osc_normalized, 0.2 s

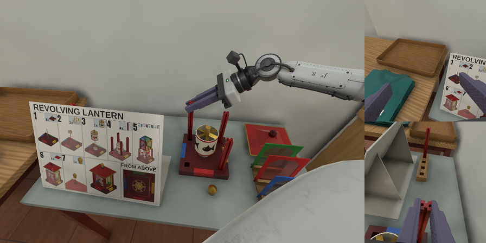R 503 -285 209, 49 64 -59, 80 -61 1, 17. L 470 333 411, 83 -17 -53, -18 -98 4, 128. Base. Head -30 44. Camera 141 -42 555, 62 -36 -69, -51 -86 0

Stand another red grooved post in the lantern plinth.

[0.000, -0.001, -0.060, 0.000, 0.000, 0.000, 0.87, 0.000, 0.000, 0.000, 0.000, 0.000, 0.000, -1.00, 0.000, 0.000, 0.000, 0.000, 0.000]
